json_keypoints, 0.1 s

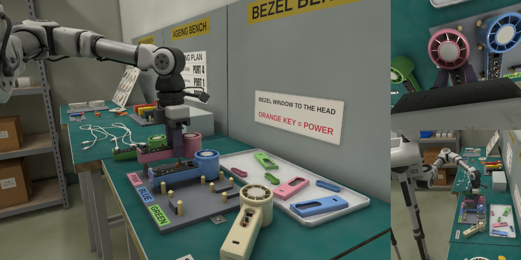R 616 -37 66, 0 -1 -100, -35 -94 1, 33. Base. Camera 182 -522 290, 70 66 -26, 68 -73 -4
{"arm": {"points": [615.6, -35.7, 185.9, 625.2, -11.6, 65.7, 606.6, -61.5, 66.0]}, "base": [0.0, 0.0, 0.000]}

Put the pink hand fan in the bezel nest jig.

{"arm": {"points": [615.6, -35.9, 172.9, 623.0, -17.3, 52.8, 608.7, -55.9, 53.0]}}
